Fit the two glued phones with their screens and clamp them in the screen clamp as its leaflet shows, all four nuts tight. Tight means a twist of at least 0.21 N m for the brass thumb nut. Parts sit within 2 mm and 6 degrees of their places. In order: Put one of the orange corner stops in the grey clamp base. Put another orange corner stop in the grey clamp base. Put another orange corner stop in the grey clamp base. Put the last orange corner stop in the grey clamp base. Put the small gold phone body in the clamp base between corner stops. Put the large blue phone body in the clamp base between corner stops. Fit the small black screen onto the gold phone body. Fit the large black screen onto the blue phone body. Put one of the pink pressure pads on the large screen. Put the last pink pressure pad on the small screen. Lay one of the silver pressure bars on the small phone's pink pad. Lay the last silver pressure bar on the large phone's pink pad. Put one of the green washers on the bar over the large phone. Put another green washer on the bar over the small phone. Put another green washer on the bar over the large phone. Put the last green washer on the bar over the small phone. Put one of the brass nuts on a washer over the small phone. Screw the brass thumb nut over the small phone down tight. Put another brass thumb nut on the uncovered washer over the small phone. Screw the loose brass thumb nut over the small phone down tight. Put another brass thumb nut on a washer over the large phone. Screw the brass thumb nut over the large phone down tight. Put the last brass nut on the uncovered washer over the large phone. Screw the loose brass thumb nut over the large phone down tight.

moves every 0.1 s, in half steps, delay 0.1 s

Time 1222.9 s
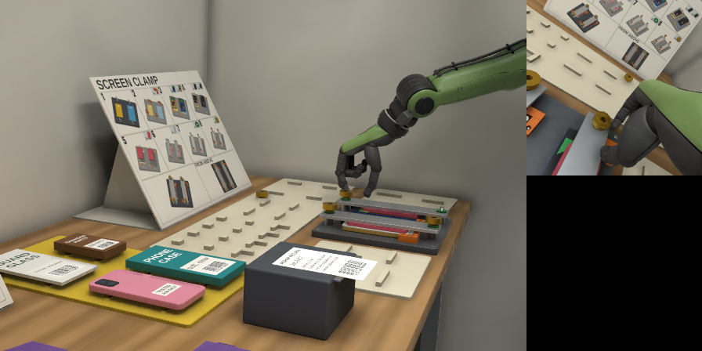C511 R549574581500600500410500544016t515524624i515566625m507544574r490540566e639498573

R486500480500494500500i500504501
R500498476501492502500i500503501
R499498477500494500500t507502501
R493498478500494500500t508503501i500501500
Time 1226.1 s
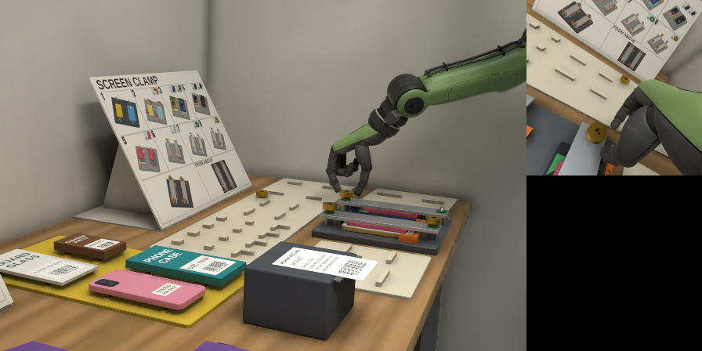C511 R545574582500600500412500547016t515524624i515567624m507544574r490540566e636500573

R500498476501492502500
R499498477500494500500t507503500
R493498478500494500500
R485498481t508504500
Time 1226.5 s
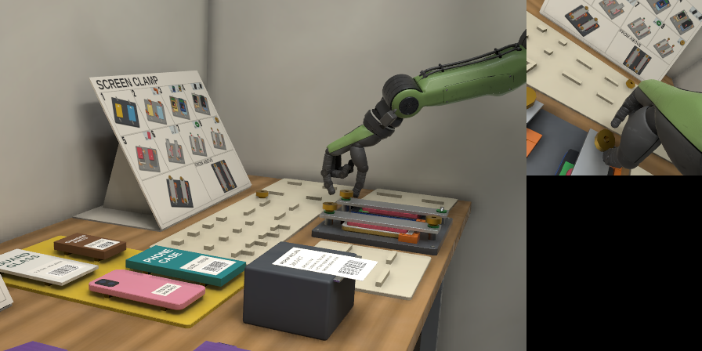C511 R544575578501600500410500543020t510521624i515569625m507544574r490540566e635501570

R480498485t508506500
R478498486499498503500t507508500
R474498484499496503500t505510499
R500498478500492500500t502510499
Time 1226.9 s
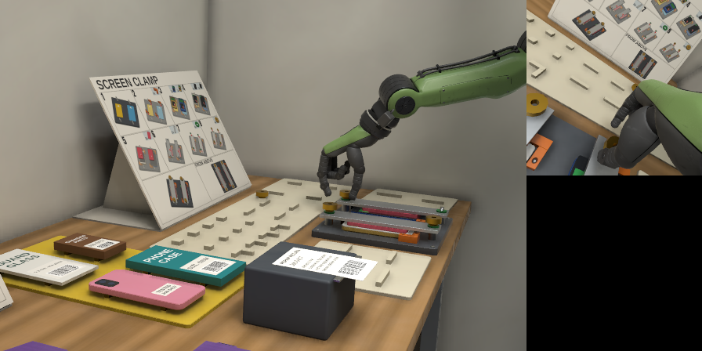C511 R541575575500600500409500541023t518519625i515569625m507544574r490540566e633503568

R553500468500486500500t498505499
R574500477500486500500t496498500
R546500500500496500500t496496500
R507500517500504500500
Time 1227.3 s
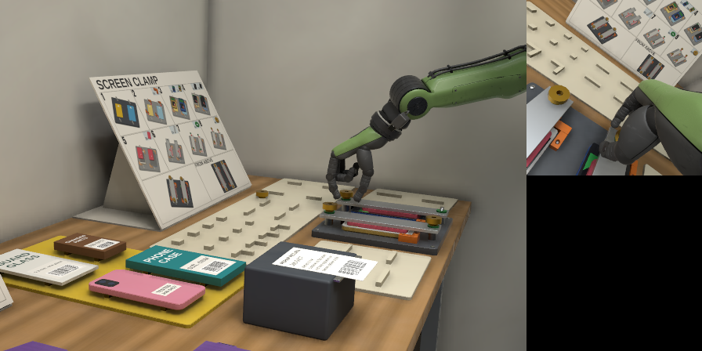C511 R547575570500600500406500534014t518527624i515569625m507544574r490540566e640501567

R494504523499506498500
R498504526501506497500t499499500
R506502527499506498500i498500500
R515502526
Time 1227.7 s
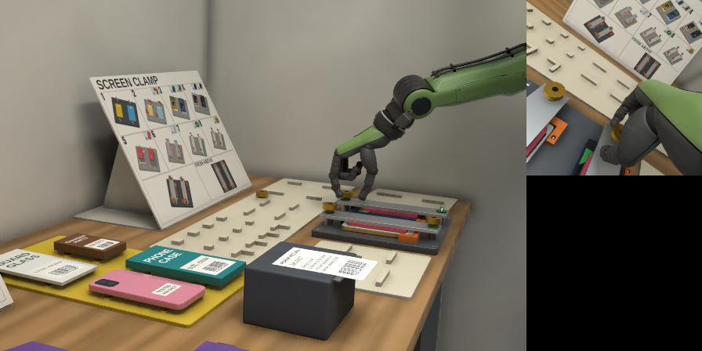C511 R547574572500600500407500536018t516524624i517570626m507544574r490540566e640500569

R521504524501504497500
R526504524i497494499
R532504526501504497500i497491498
R506502530500510500500i499487498
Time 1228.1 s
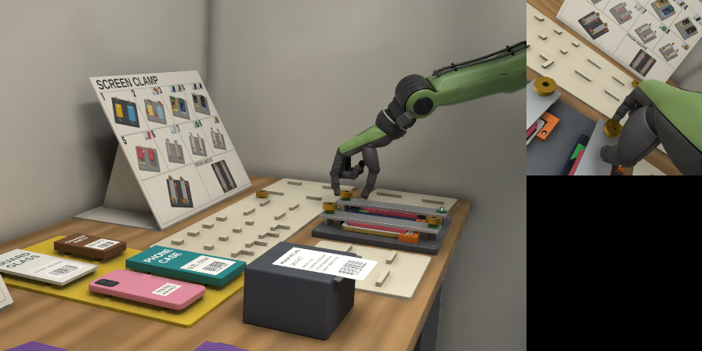C511 R549574575500600500408500538023t515524624i515579626m507544574r490540566e641499571

R458500538500518500500i500487498
R435498525500518500500i500496499
R454500497500506500500i500502500
R485500481502494499500i500504501
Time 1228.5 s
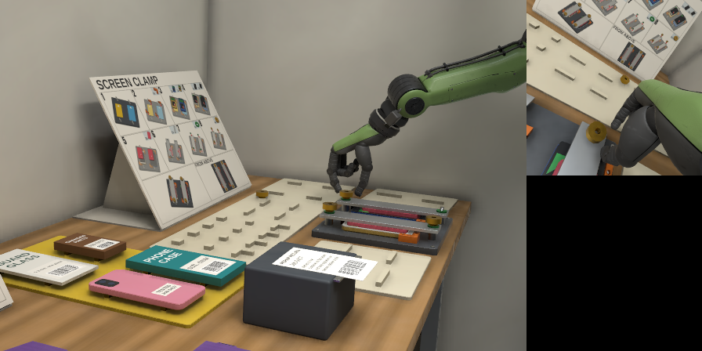C511 R545575582500600500412500547016t515523624i515566624m507544574r490540566e636500573

R500498478500492500500
R506498477500492500500t507502501
R512498475500492500500t508503501
R511498480500494500500t507504500
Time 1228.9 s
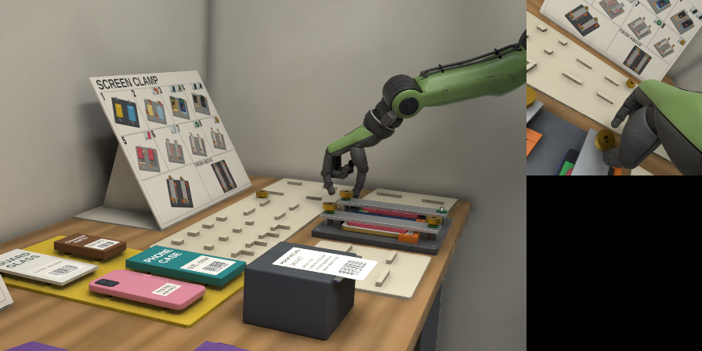C511 R544575578500600500410500543020t511521624i515570625m507544574r490540566e635501570

Rt505504500
R504500499t500501500
Rt498499500
R503500501
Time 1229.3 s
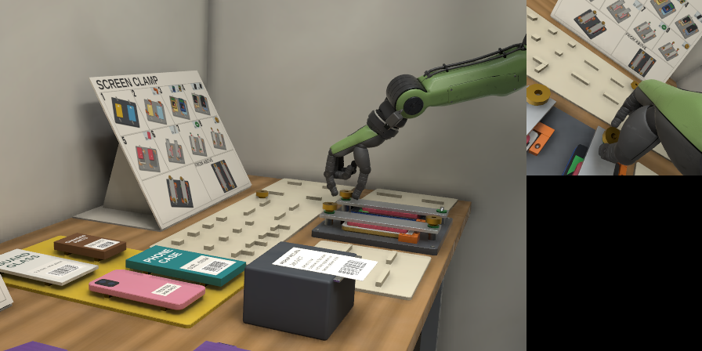C511 R545575575500600500409500540017t518525625i515570625m507544574r490540566e637501569

Rt498498500i500502500m499499501
Rt499491502i501511502m499500510
Rt499479502i503522502m498512534
Rt500470499i506529499m498541547
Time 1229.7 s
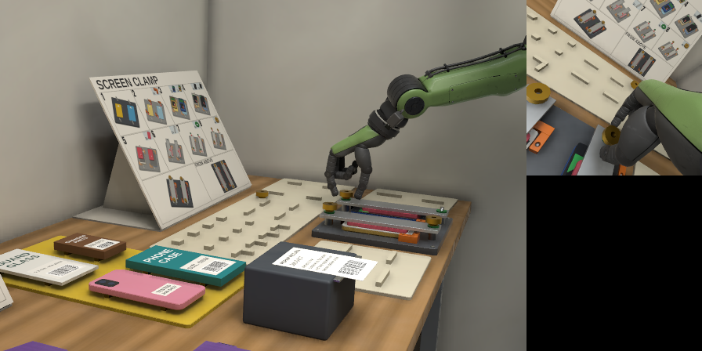C511 R545575576500600500409500540021t515522625i515573626m506543576r490540566e637501570

Rt500473496i506523497m500555539
Ri506515497m502548518
Rt500492498m502529503
Rm501513499
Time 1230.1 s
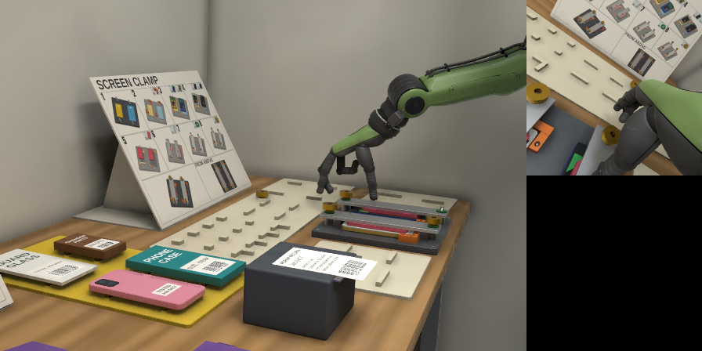C511 R546575576500600500409500540092t515491624i522604625m505594626r490540566e637501570

hold
hold
R501500497506488501500t500507501i500497501m500496500
R501500494512476499500t500515501i500489501m500487500
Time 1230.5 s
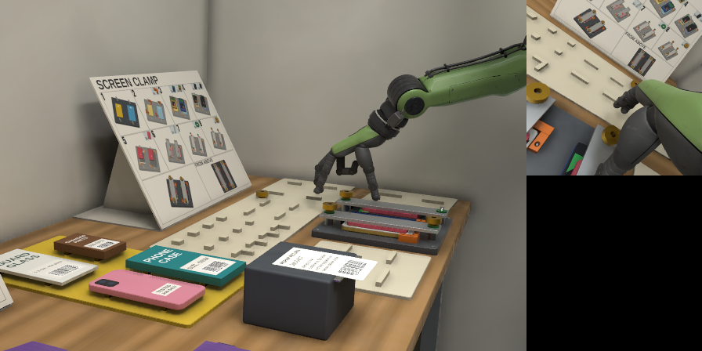C511 R545575576500600500409500540096t515488623i524606624m506606625r490540566e637501570

R501500494518470498500t500515501i500489501
R499500496518470498500t500512500i500488500m500487500
R499500496518472498500t500513500i500489500m500488500
R501500494518472495500t500514500i500488500m500488500
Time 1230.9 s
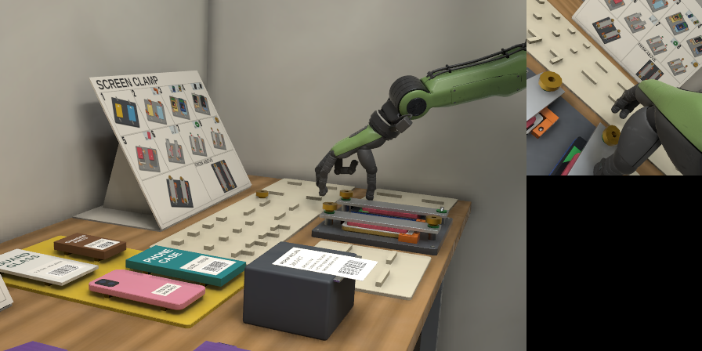C511 R545575575500599511403498523075t515504624i524594625m506593625r490540566e638501569

R501500494519472496500t500514500i500488500m500488500
R501500494519470499500t500505500i500489500m500488500
R502502496517470500500t500502500i500495500m500495500
R502502496517472500500t500502500i500495500m500496500
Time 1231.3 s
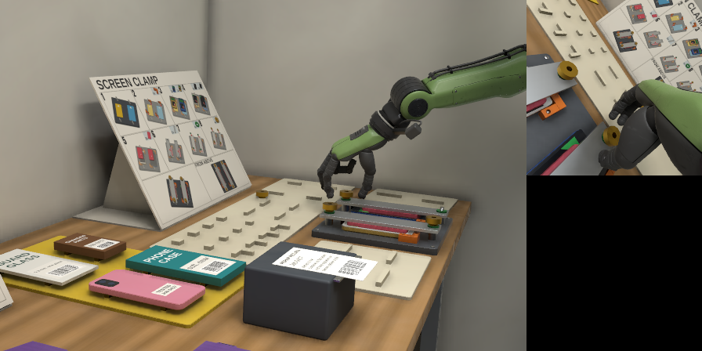C511 R545575575499597523400498502045t515518624i524579626m506578625r490540566e639501568

R502502496518472502500i500496500m500498500
R503500498517472503500t500507499i500495499m500495499r500500499
R503500498511482502500t500501500i500498500m500499500r500500501
Rr500500501
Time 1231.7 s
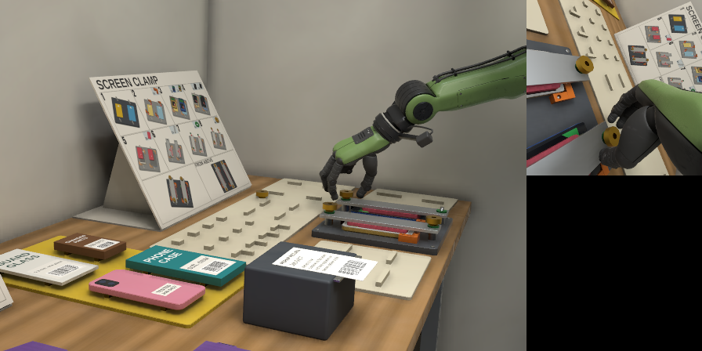C511 R546575575492593535402498482037t515521624i524573625m506573625r490540566e640501567

Rr500500501
Rt500499500
Rt500506499i500497499m500497499r500500499
Rt500503500i500496500m500497500
Rt500504500i500495500m500496500
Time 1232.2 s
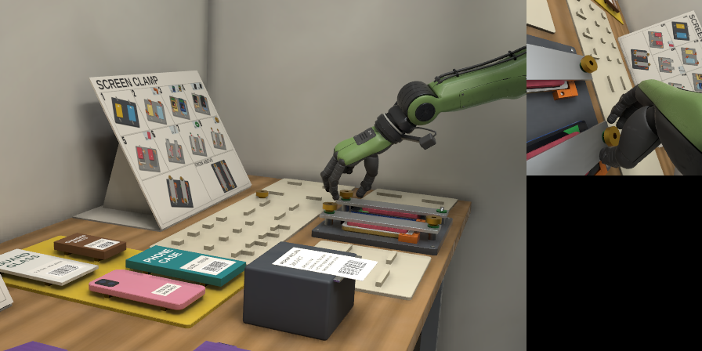C511 R546575575491593536402498479035t515522624i524572625m506572625r490540567e641501567

Rt500503501m500497501
Ri500501500m500496500
Rt500504500m500496500
Rt500505500m500495500
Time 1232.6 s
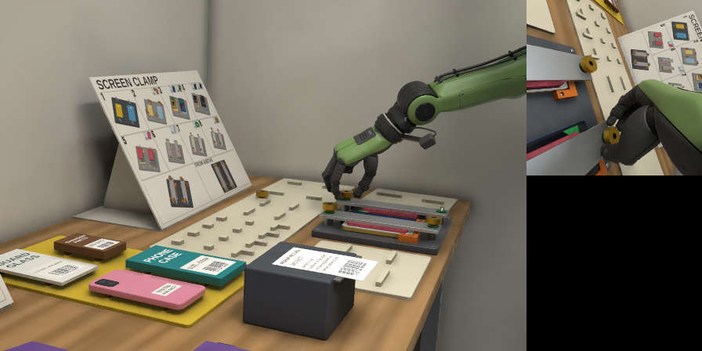C511 R546575575490593536402498479026t515526625i524568625m506568625r490540566e641501567

Rt500505500m500501500
Rt500506499i500497500m500497499
Rt502520493i499489498m500490496r500500498
Rt504532486i498483495m499483493r500500497
R498500501500502500500t504535483i498483494m499481491
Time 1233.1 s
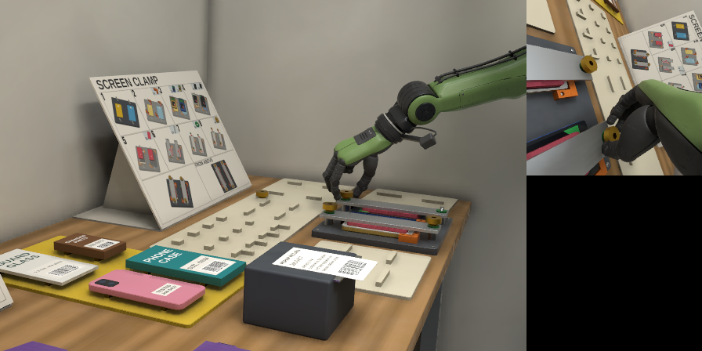C511 R546575575491593536402498479022t515530625i524568625m506567625r490540565e641501567

R496500501492512498500t504535484i498485495m499479491r500500497
R494498502486522497500r500500497
R495498503482530498500
R496498505480530499500t506535483i498487496r500501497
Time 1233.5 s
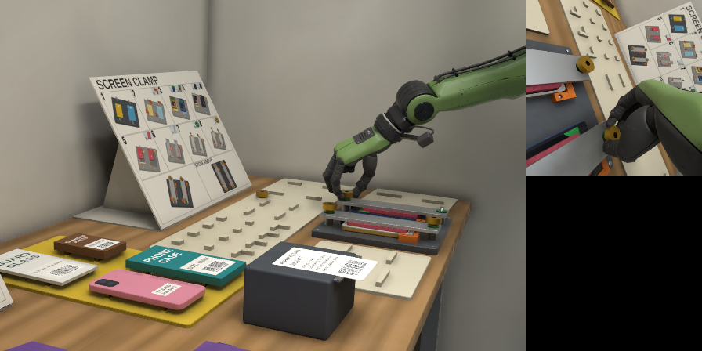C511 R546575575494594532401498486018t514532624i524563624m506566625r490540561e640501567

R496498505481532501500
R496498505481532501500
R496498505481532501500r500501497
R496498505482530502500
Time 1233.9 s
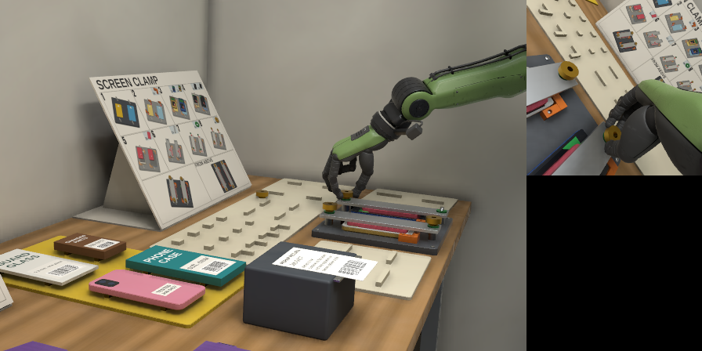C511 R546575575500598520400498508017t512532624i524563624m506566625r490541559e639501568

R497498507481530504500t510535483
R497498507482532505500
R498498508480532506500
R498498508478532507500t512535483m499479491r500501500
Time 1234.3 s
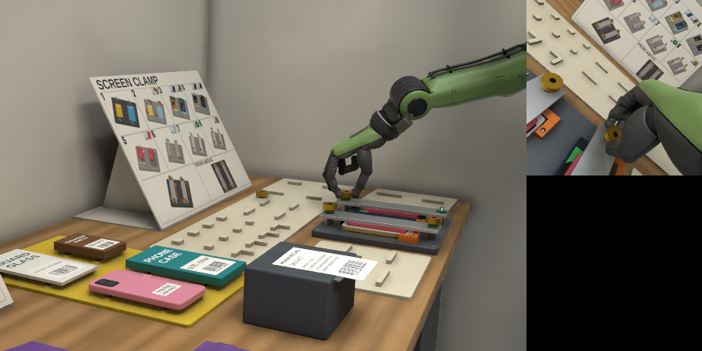C511 R546575575500600506404498529017t511532624i525562625m506566625r490542556e638501569

R500500507478532510500
R500500507476530511500
R500500507479528512500t514535483i496486495m500480491
R501500509479524512500
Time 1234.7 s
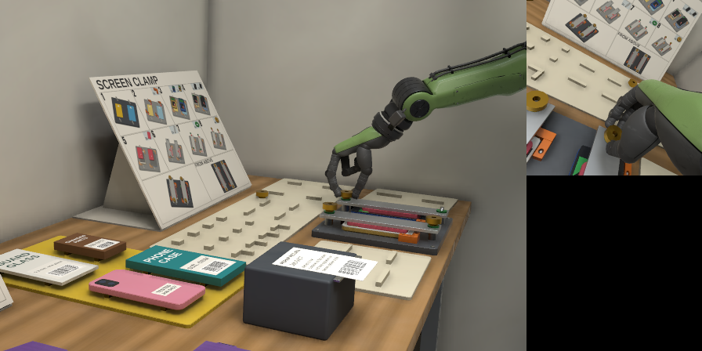C511 R546575575493599492413498548017t510532624i525563625m505566625r490543556e639500570

R502500506479522515500
R502502506475522517500t516536483i498485494
R503502505473520521500
R505502507474518522500t518536483
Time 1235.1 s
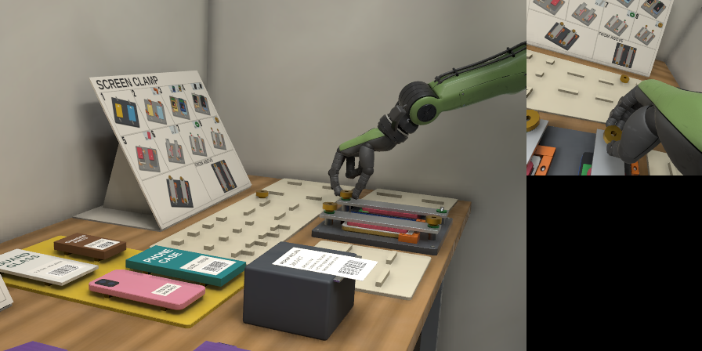C511 R546575575481596479421498562017t509532623i524564625m508566625r490543556e642498572

R502502506476512519500
R499502503483508514500
Rt518535482i496483493m497479490
hold
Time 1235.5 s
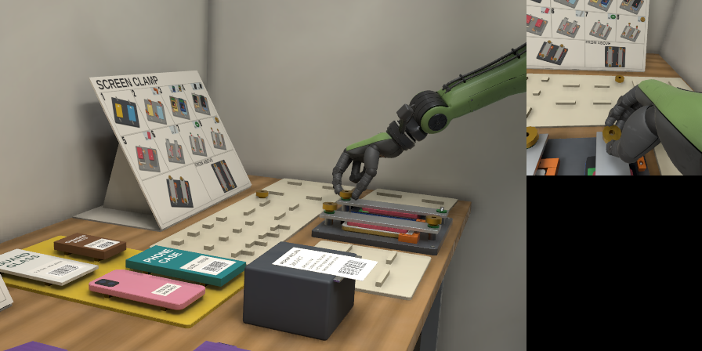C511 R546575576467588467427498568017t510533623i525565625m508566625r490543556e644496574

R496502501
R497502502t520535482m501480492
Rt514528488i497486495m501485494
Rt506510498i499495499m500495499
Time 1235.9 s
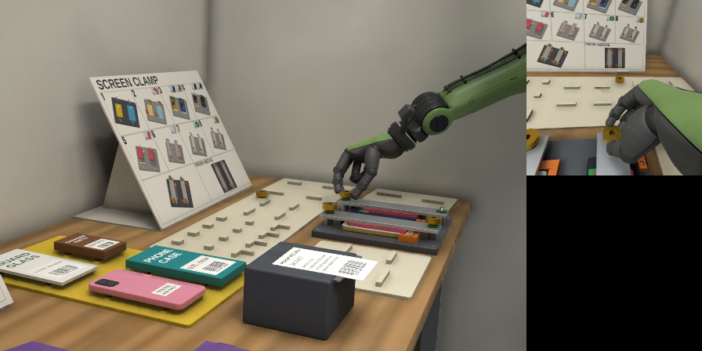C511 R546575576466588466427498568017t510533623i524565625m504565624r490543556e644496574

Rt499499500i500501500m498501500
Rt500498500i500502500m499502500
Rt501497500i500503500m499503500
Rt501497500i500504500m499504500
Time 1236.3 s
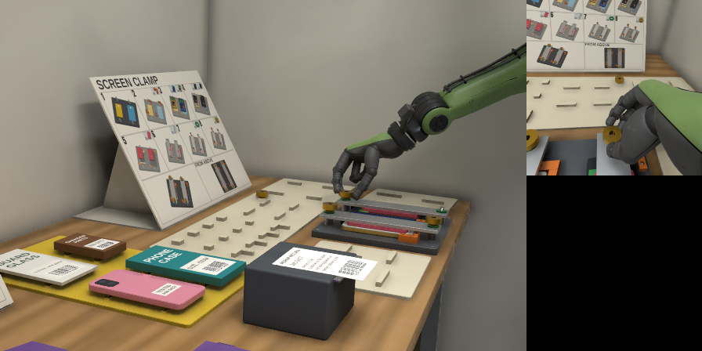C511 R546574576465587466427498568021t509530624i524566625m504567625r490543556e644496574

Rt504490500i500507500m500511501r500498504
Rt506489500i500504500m501512501r500497506
Rt505493500m503509501r500497507
Rt503499500i499500500m502499500r500499506
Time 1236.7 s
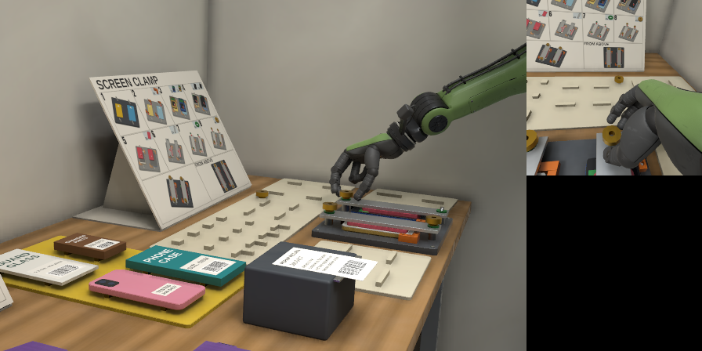C511 R546575576466587466428498569037t512522624i524573625m504576625r490541559e644496574

Rm501495500
Rt500501501
Rr500500501
hold
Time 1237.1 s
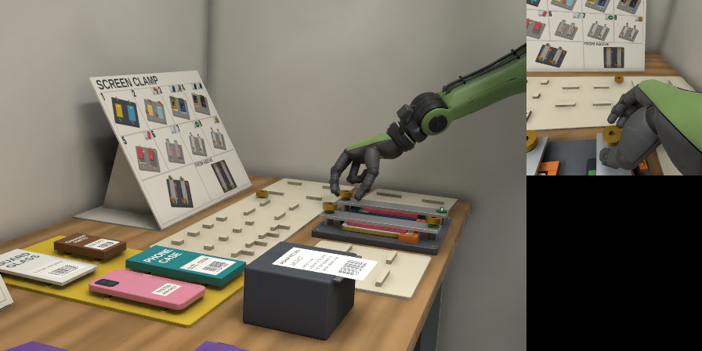C511 R546575576465587466428498569038t515520624i523573625m506574625r490540565e644496574

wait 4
R497500499
hold
hold
hold
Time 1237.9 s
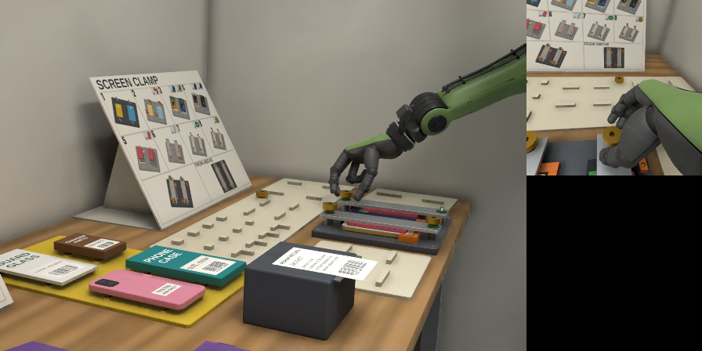C511 R546575576465587466428498569038t515520625i523573625m506573625r490540566e644496574

R499500498510496490500
R498498497521490481500
R494496495526486478500
R495498493526484478500
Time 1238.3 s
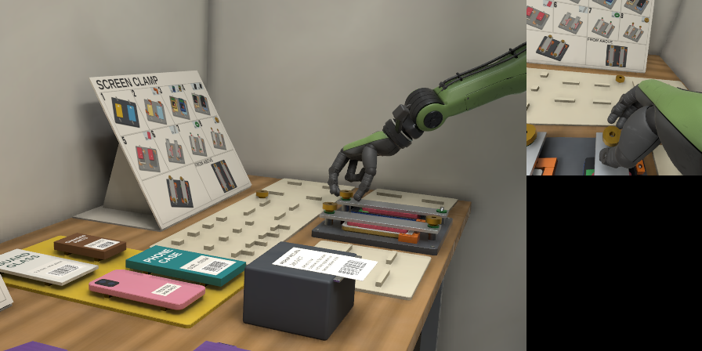C511 R546575576474593473425498566038t515520625i523573625m506573625r490540566e643497574

R497498495525480480500
R497498495525476483500
R497498495523474484500
R497500495524474486500
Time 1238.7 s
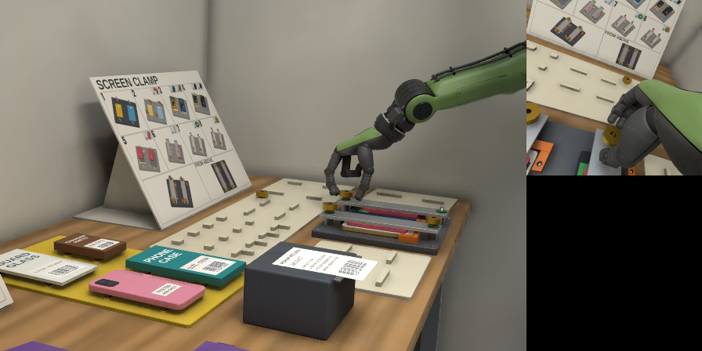C511 R545575576490599488416498554038t515520625i523573625m506573625r490540566e640499572

R498500494523472487500
R498500494522470490500
R499500496522470493500
R499500496520468494500
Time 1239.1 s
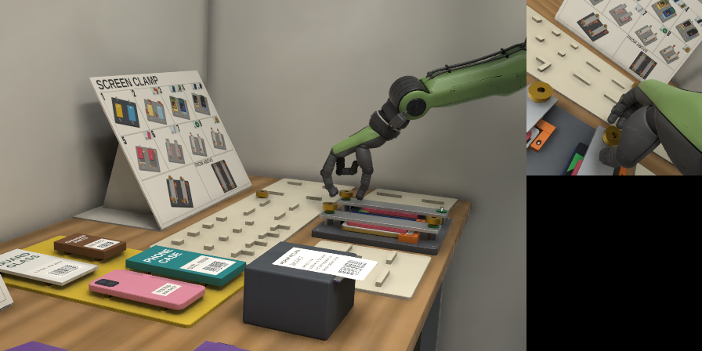C511 R545575575499600503406498535038t515520625i523573625m506573625r490540566e638501570

R499500496521468495500
R499500496521468495500
R499500496519468496500
R501500494518470498500
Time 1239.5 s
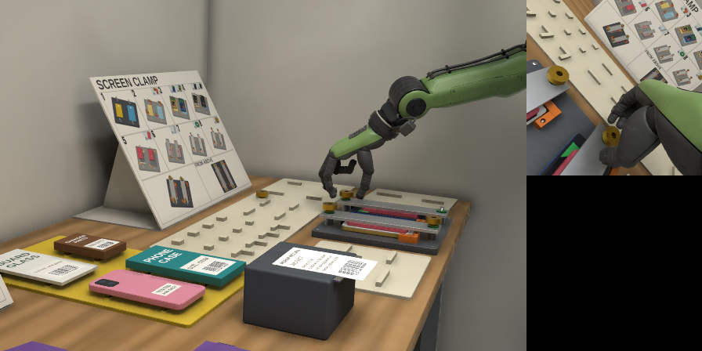C511 R545575575501598517401498513038t515520625i523573625m506573625r490540566e638501568

R502500496512482499500
hold
hold
R500500500500500500500t500505500i500496500m500496500
Rt500506500i500495500m500495500
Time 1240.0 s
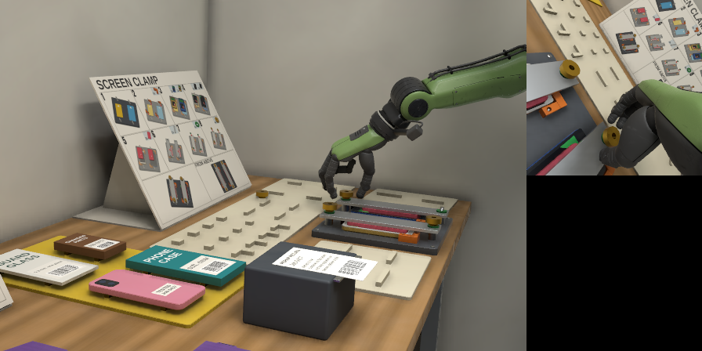C511 R545575575499597524400498502038t515520625i523573625m506573625r490540566e638501568

Rt500506500i500495500
Rt500506500i500495500m500495500
Rt500505500i500495500m500495500
Rt500505500i500495500m500495500
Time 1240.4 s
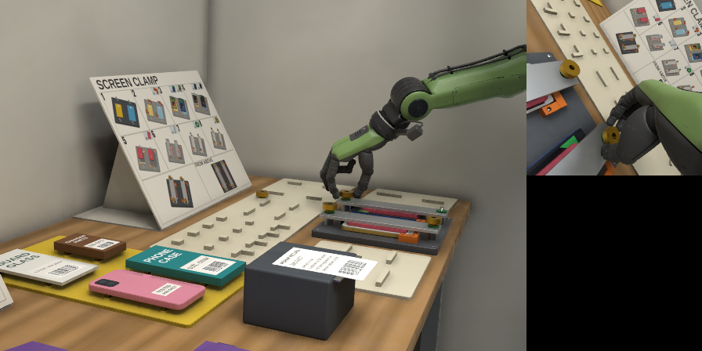C511 R545575575499597524400499501026t515527625i523567625m506568625r490540566e638501568

Rt500500499i500495500m500495500
Rt501508498i500497499m500497499
Rt502523493i499491497m500491496r500501498
Rt504536486i498485494m499485493r500500497
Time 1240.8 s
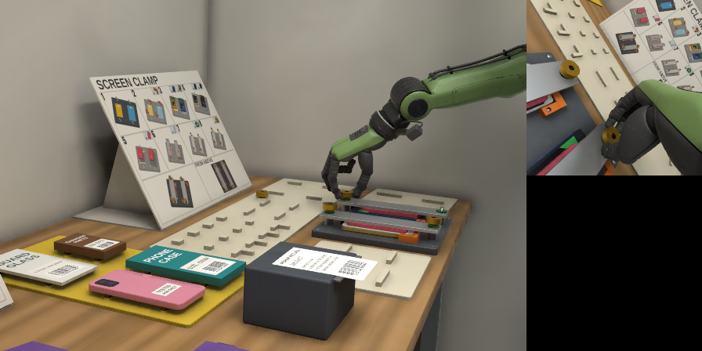C511 R545575575499597524400499501021t515528625i524563626m506564626r490540566e638501568

R500500500498502501500t504539482i497483493m499483492
R498500501493512500500i497482493m499482491r500500497
R497500502487522502500r500500497
R496500505482530502500m500481491
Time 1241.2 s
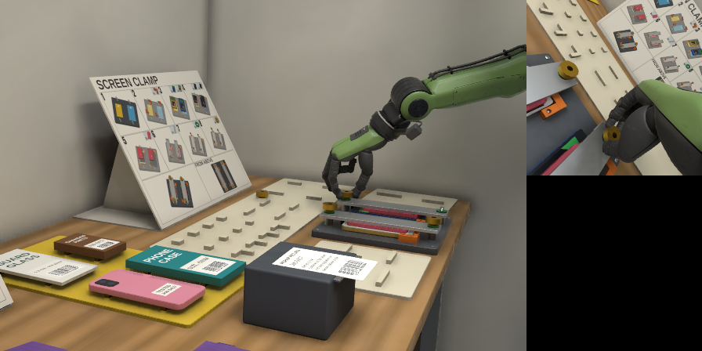C511 R545575575500598521400499507017t514531624i524562625m505564625r490540562e638501568

R498498504481532504500t506537482r500501497
R498498504479532505500
R499500506480532506500
R499500506480530506500t509537482r500501498
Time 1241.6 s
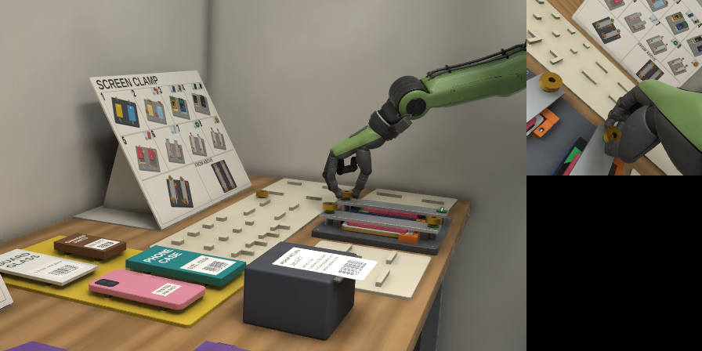C511 R545575575500600507404498528016t511531624i525561625m506564625r490541559e638501569

R499498506480530509500
R499500506480528509500t512537483r500501498
R500500507482524510500
R500500507482522510500t515537483r500501499
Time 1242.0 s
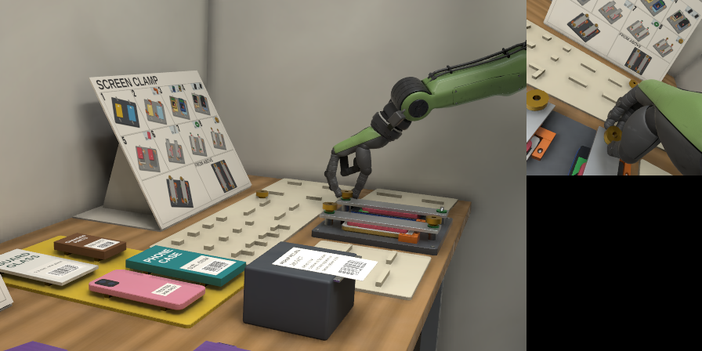C511 R545575575494600493412498547015t508532624i525560625m506565625r490542557e639500570

R502500506482522510500
R503500508480522514500t518537482
R503502508479520515500i495484493m499479490
R503500508485514510500t520537482
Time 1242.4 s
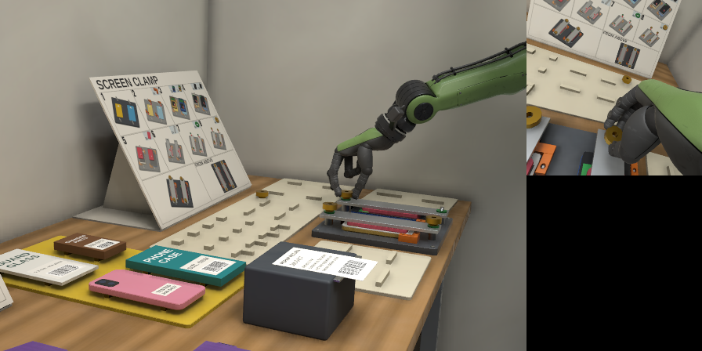C511 R545575575485597482419498559015t506532623i525560625m506565625r490543556e640499571

hold
Rt521536482i496481492
hold
Rt515528489i497484494m499485494
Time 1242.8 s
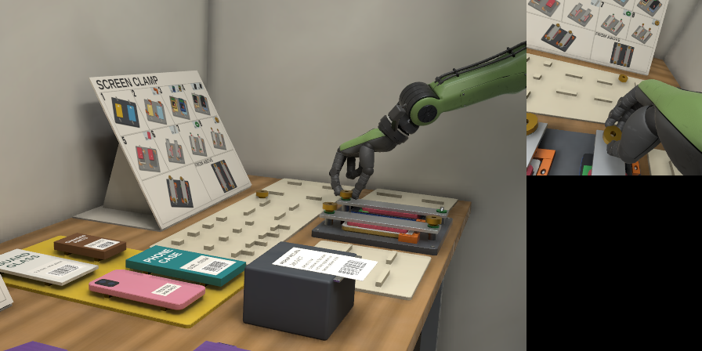C511 R546575576481596479422498562016t509532624i525563626m506564625r490543556e641498572

Rt504510497i498495498m500495498
R494500499t498499500i498501500m500501500
Rt499498500i499502500m500503500
Rt500497500i499503500m500504500
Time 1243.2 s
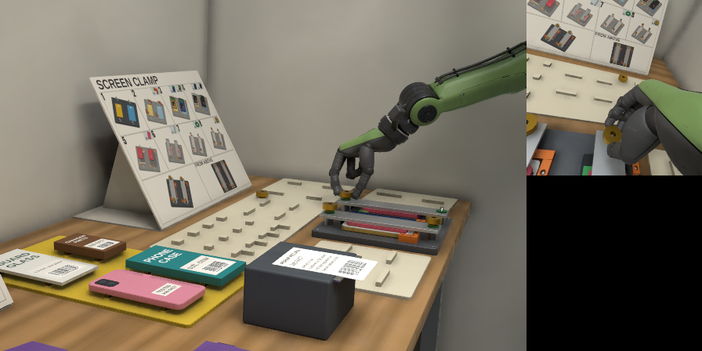C511 R545575576481596479422498562019t507530624i525564626m506565625r490543556e641498572

Rt501497500i499505500m500505500
Rt505490500i499509500m500509500r500498504
Rt507489500m500505500r500499505
Rt506493501i500504500r500499505
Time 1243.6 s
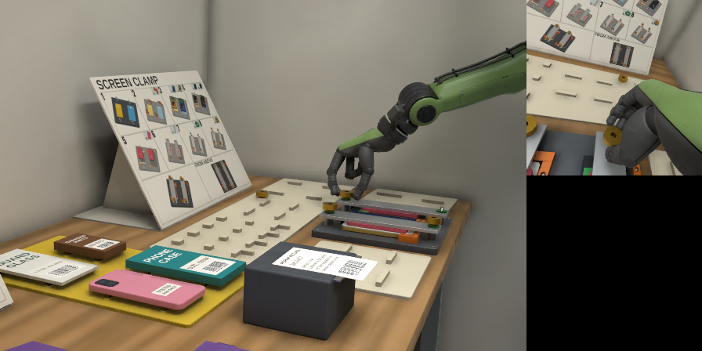C511 R545575576481596479422498563033t510523624i524571626m506573625r490542558e641498572

R503500501t503499501r500499506
hold
Rt501502500r500499504
hold
